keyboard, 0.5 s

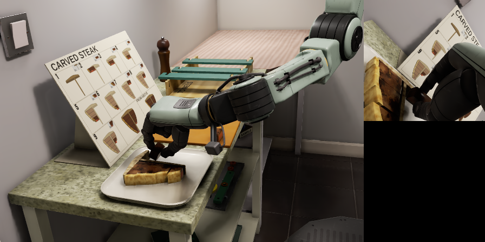R -78 387 763, -33 86 40, -82 -47 33, 5, tips 19 39 148, 21 73 150, 9 54 76, -13 51 68. Camera 437, -3 39 92, 100 7 0

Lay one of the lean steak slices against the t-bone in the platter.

> a3 f11 e1 j1 z3 thumb -1 -6 1 index -1 7 1
